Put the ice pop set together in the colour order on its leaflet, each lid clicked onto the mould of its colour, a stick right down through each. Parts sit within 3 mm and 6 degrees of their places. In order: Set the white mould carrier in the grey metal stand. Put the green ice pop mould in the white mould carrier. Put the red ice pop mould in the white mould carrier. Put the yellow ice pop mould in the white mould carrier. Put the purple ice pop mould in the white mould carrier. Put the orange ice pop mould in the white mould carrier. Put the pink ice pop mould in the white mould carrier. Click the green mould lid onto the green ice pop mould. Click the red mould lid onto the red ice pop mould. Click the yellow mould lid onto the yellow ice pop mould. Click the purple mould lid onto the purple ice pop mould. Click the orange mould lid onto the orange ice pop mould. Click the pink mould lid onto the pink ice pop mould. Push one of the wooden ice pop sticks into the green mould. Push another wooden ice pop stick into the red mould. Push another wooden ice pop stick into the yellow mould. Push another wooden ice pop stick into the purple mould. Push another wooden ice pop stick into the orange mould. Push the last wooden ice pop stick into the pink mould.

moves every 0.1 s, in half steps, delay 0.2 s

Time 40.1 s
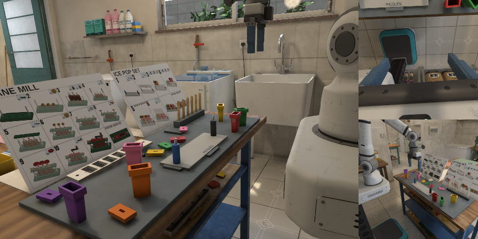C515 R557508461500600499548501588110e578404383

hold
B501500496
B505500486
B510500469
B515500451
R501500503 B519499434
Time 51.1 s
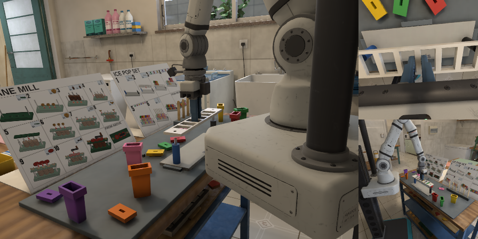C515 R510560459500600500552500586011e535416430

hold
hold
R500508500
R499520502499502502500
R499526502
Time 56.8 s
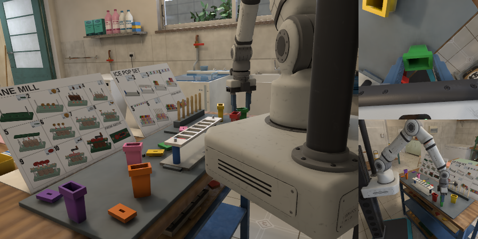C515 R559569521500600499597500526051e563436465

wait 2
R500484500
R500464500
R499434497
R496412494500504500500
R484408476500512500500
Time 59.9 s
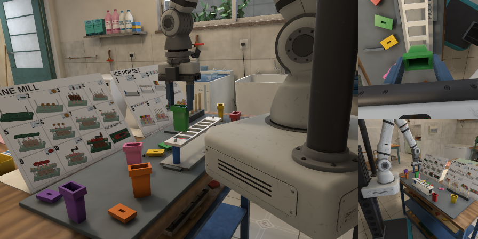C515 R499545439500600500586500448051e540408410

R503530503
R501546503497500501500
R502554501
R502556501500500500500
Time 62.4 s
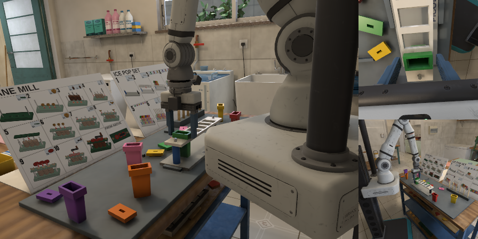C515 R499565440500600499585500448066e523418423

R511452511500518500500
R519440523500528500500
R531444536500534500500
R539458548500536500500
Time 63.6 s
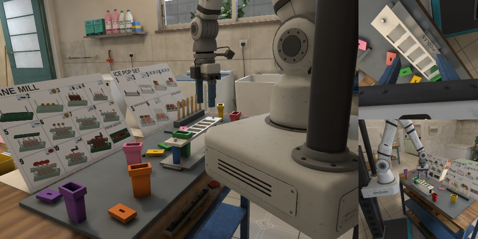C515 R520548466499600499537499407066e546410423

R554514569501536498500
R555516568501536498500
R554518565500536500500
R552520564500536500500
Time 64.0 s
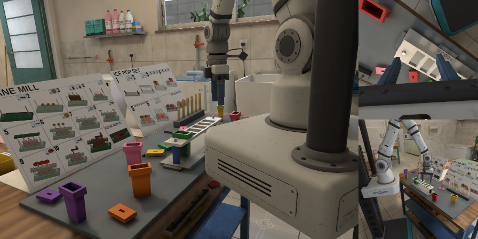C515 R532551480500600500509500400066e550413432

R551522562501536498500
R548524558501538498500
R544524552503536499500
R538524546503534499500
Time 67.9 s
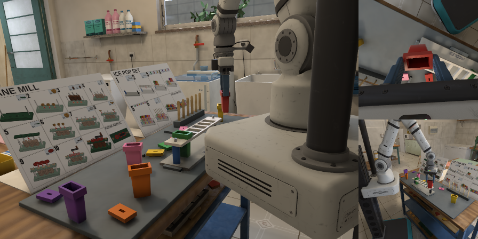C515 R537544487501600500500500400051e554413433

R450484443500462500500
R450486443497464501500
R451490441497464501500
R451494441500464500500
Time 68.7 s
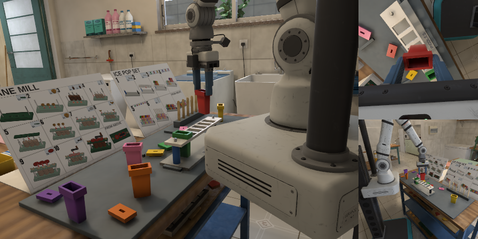C515 R516539462501600500553500415051e549407415

R460512454497464501500
R467516459498464499500
R475520471500468500500
R482520480499474502500
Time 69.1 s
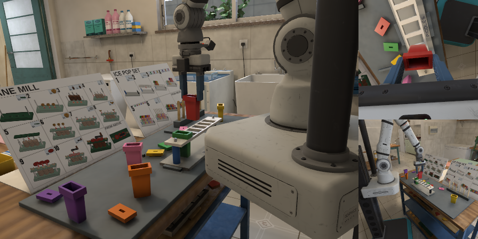C515 R507541451500600500575500434051e546407412

R491516490499484502500
R497510497500490500500
hold
hold
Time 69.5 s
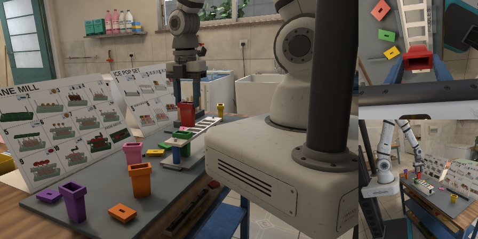C515 R504545447500600500585500447051e542408413

R500500500
hold
R500502500
R500512500
R500528500497500501500
R500544500
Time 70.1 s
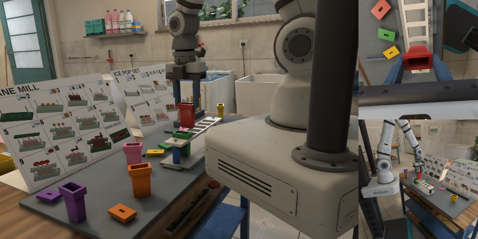C515 R503545447500600500585500448051e541409413

R500554500
R501556498
R501552498
R500542500
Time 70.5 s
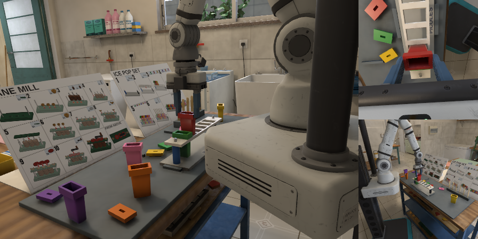C515 R503554447500600499585499448051e535412420

R500532500
R500520500
R500512500
hold
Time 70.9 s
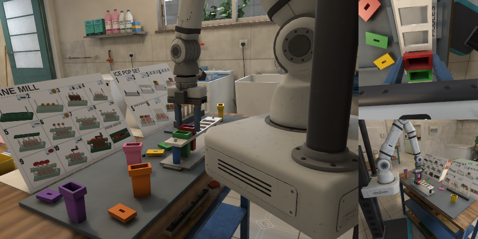C515 R503564447500600499585500448051e528418427

hold
R500502500500500500515
hold
hold
hold
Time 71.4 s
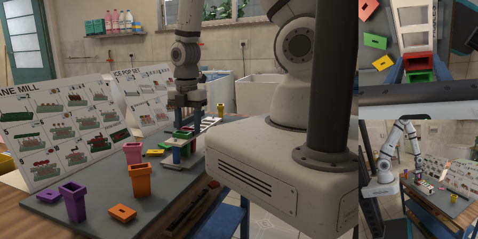C515 R504565447500600499585499448051e526418428

hold
hold
hold
hold
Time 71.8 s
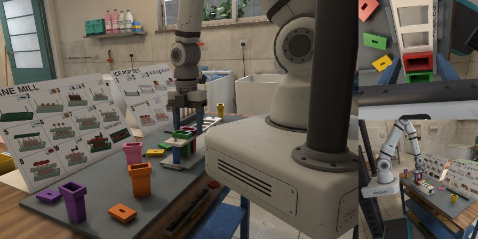C515 R504565447500600499585499448066e526419428

R500486500500502500500
R500470504500506500500
R510456523500516500500
R520452547500526500500
R531460573500534500500
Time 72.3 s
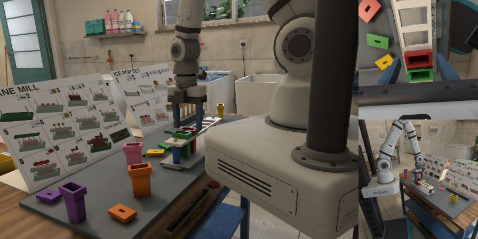C515 R504561448500600499584500445066e529417426

R537470590500536500500
R540482598501534498500
R542490599501530498500
R544496600501530498500
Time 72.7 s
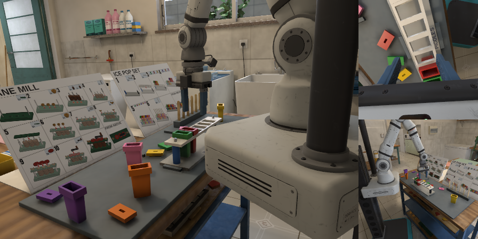C515 R510553465499600499568500426066e538414427

R543498602503530499500
R541502601503528499500
R542504599501528498500
R541506601501528498500
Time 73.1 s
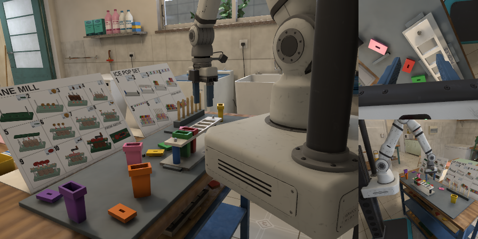C515 R519552486499600499549500413066e543417437

R541508601500528500500
R542510599502528501500
R542512599503530499500
R542514599501530498500
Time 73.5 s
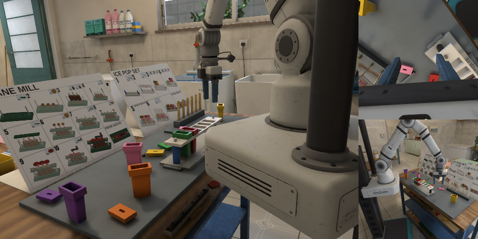C515 R528554508499600499530499405066e547424449

R540516598501530498500
R540518598503532499500
R537518590502534501500
R530518570502530501500
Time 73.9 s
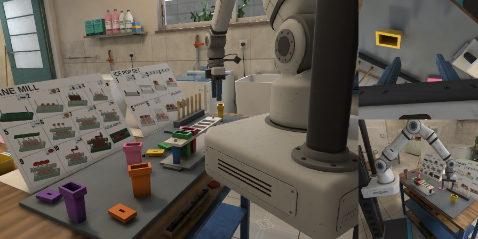C515 R536557530500600499508499400066e551434462

R522516548501524498500
R509510525501518498500
R503506510502510501500
R501504503502504501500
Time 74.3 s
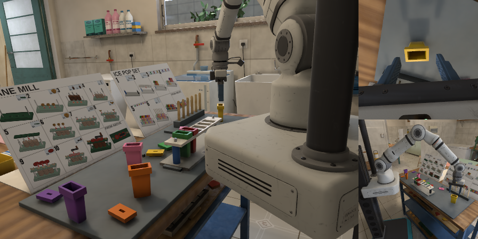C515 R542561544500600499487499401066e554444471

hold
hold
hold
R497508497
R496520494500498500500
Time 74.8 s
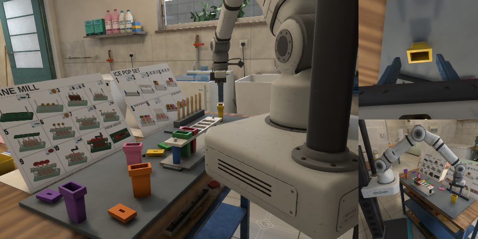C515 R542561544500600500483500401066e554445472

R496530494
R499532497
R500524500
R500514500
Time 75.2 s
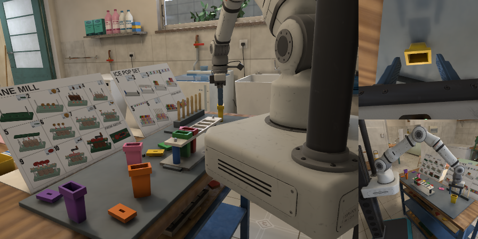C515 R542565543500600500484500401066e553447473

R500506500
R501502498
hold
R500500500500500500476
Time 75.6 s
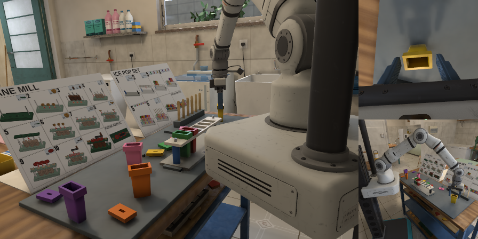C515 R542569543500600500484500401066e553449474

hold
hold
hold
hold
hold
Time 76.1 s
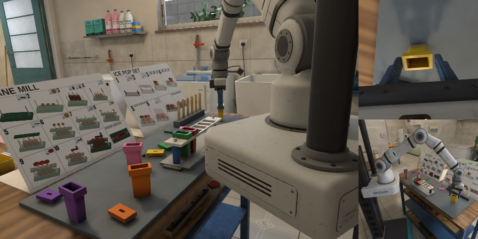C515 R542569543500600500484500401056e553449474

hold
hold
R501484498500498500500
R499466493500492500500
R489444474500482500500
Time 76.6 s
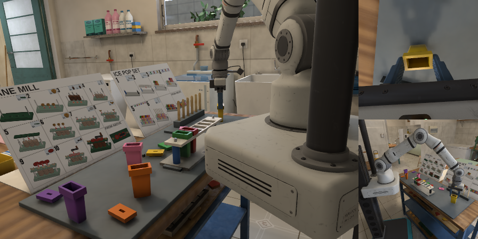C515 R542569543500600500484500401051e553449474

R479430450500472500500
R471432428500466500500
R466444413500464500500
R464456403498466499500
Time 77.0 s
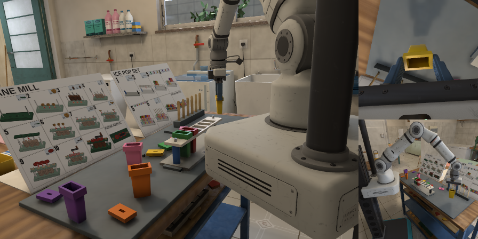C515 R539556536500600500500500400051e553440468

R463464401498466499500
R462470398497466501500
R460476397497468501500
R460480397498468499500
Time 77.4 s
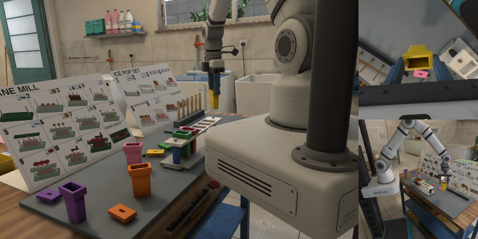C515 R531547515500600500526500403051e550426452

R458484397500468500500
R459486395500468500500
R460488395497468501500
R460492395497466501500
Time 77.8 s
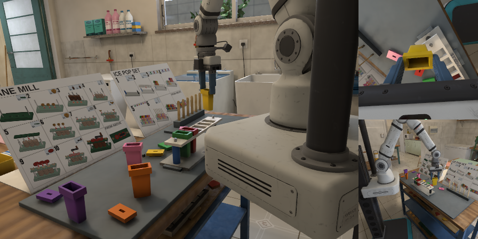C515 R522543493500600501548500413051e547416437

R459496395498466499500
R460502397498464499500
R462506407499464502500
R471510428499468502500
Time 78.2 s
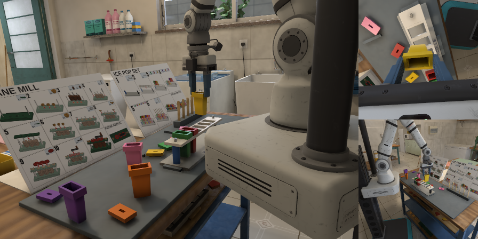C515 R514542470501600500569500428051e546410423

R481512451497472501500
R489512474497480501500
R496508490500488500500
R499504497
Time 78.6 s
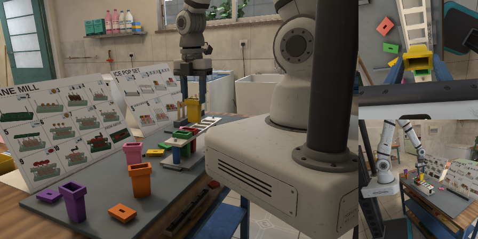C515 R509544456500600500584500445051e544409417

hold
hold
R500500500
R500502500
R500514500
